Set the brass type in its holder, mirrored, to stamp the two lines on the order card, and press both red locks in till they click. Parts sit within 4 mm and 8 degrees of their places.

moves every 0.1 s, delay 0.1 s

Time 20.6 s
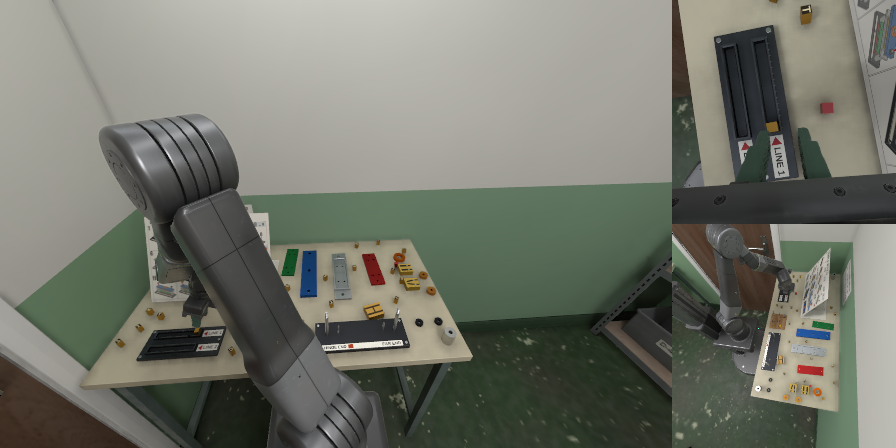C534 R403656357468595498506504600029e457526315

R534499525498513489500
R534501525498513489500
R534501524499513489500
R533502524499513489500
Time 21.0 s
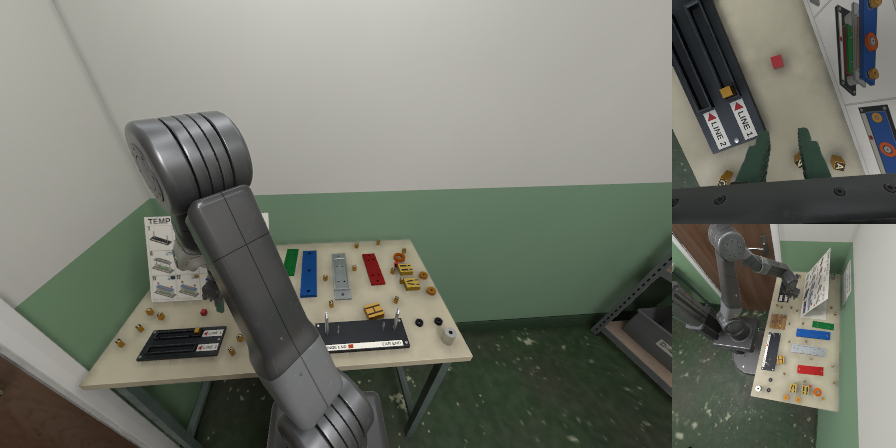C534 R418656368483599499527506596029e459526319

R532504523500513489500
R528506519500511491500
R520506513501508494500
R511504508501505496500
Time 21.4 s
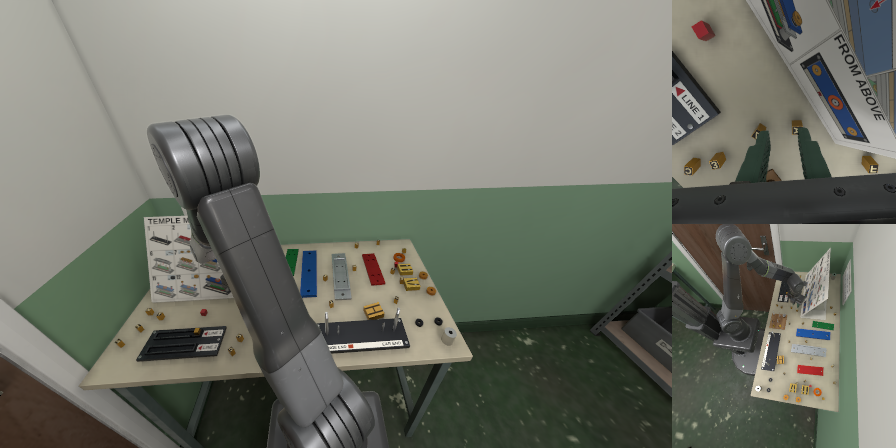C534 R430658377497600500544501590029e459529325

R505502502
hold
hold
hold
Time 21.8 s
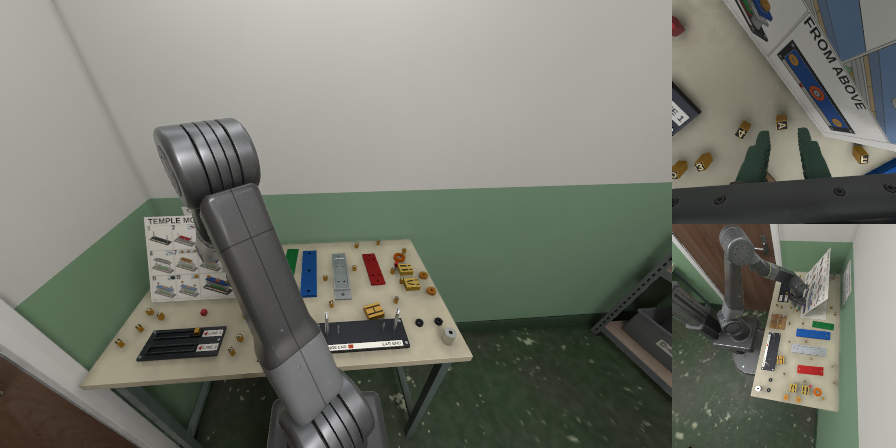C534 R432659379500600500547500589029e458529326

R499506500
R497513500
R496517500500499500500
R497517500
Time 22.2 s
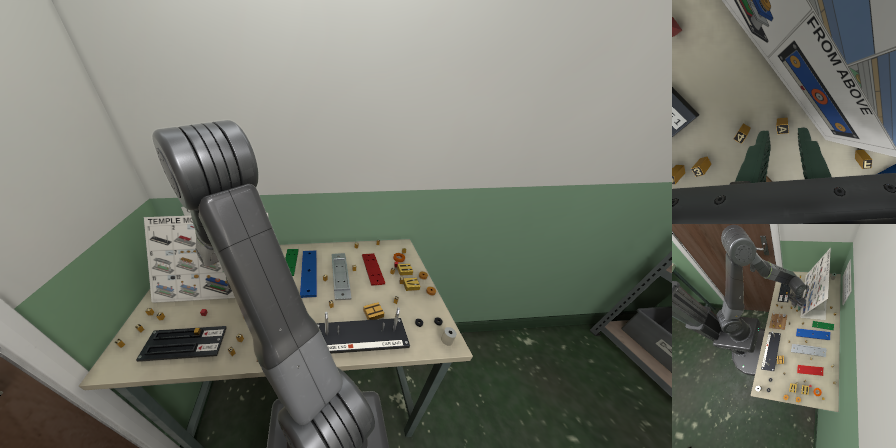C534 R431663379500600500546500589029e455532328

R499514500
R500510499500500501500
R501505499
hold
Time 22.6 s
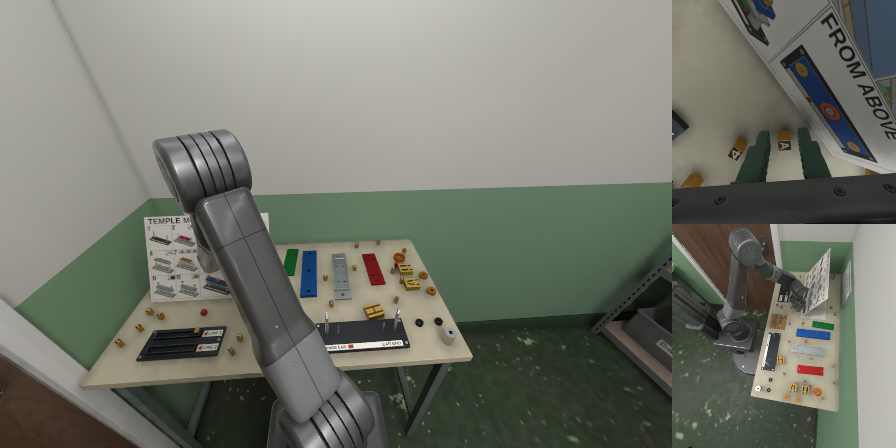C534 R430669379500600500546500589029e453534331

hold
hold
R501499499500500500472
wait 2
R500499500
hold
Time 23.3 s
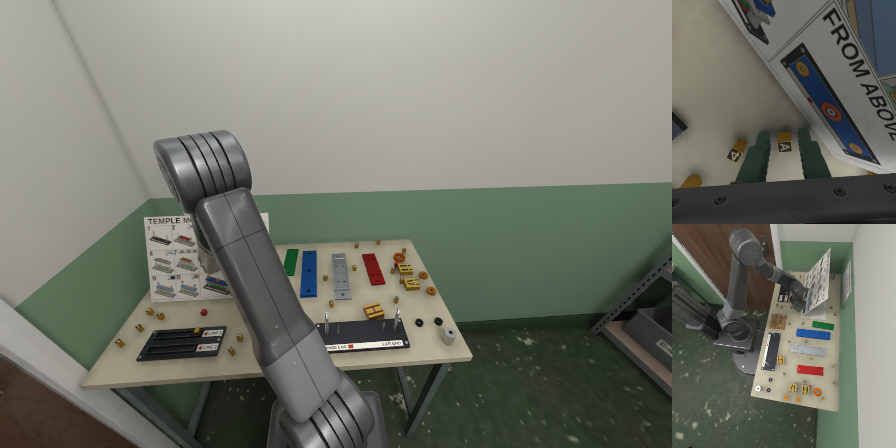C534 R430669379500600500546500589015e453534331

hold
R501494499
R501485499500499500500
R496474496500496500500
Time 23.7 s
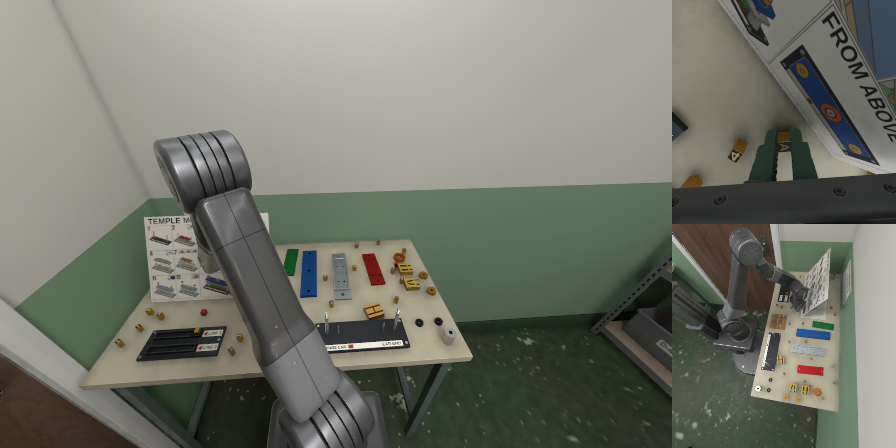C534 R430667379500600500546500589013e454533329

R489466490500491500500
R479467483500487500500
R470477476500486500500
R463489471500486500500
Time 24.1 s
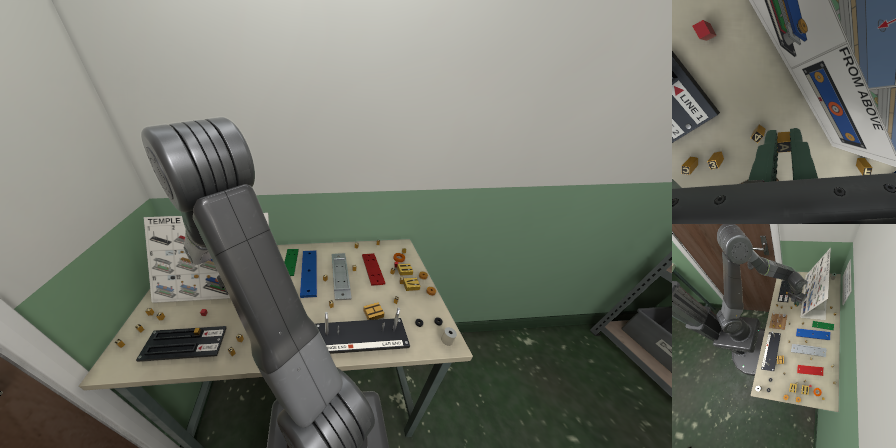C534 R423655374500600500532500595013e456527319

R460496469500486500500
R460499469500486500500
R461500470499485500500
R463502471499486501500
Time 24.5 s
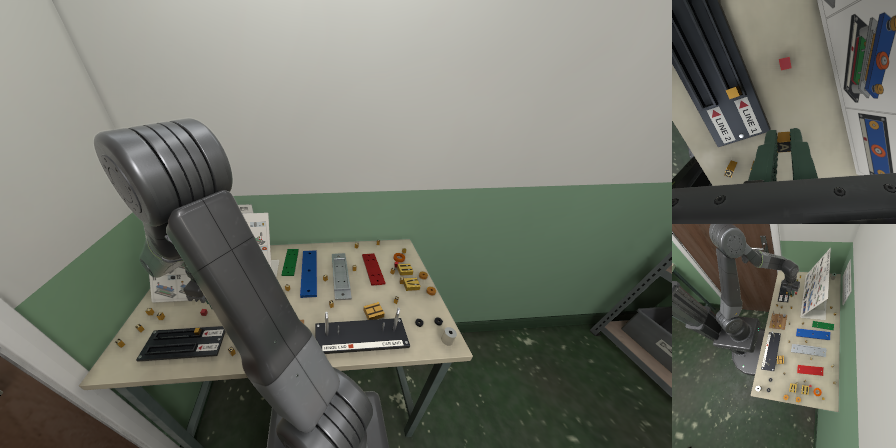C534 R406653361501600501511499599013e449528313

R467506474500488501500
R476509481500491500500
R487511489500494500500
R495510496
